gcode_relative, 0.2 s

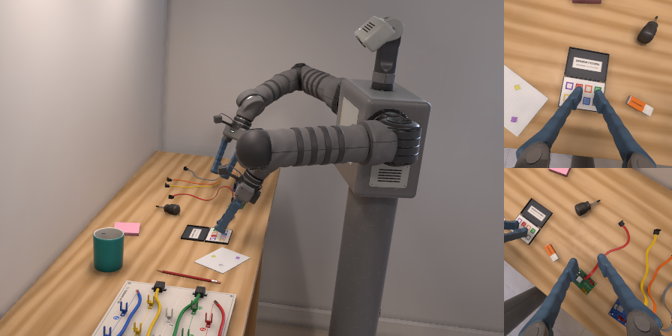R 441 -283 119, 35 23 -91, 54 -84 0, 40. L 444 -26 34, 44 -9 -89, -20 -98 0, 24. Camera 588 1761 798, -12 -95 -31, -99 10 8

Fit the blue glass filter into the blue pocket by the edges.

T2 G91 G1 X-0.5 Y8.1 Z21.9 A0.0 B0.0 C-1.8 S39.6
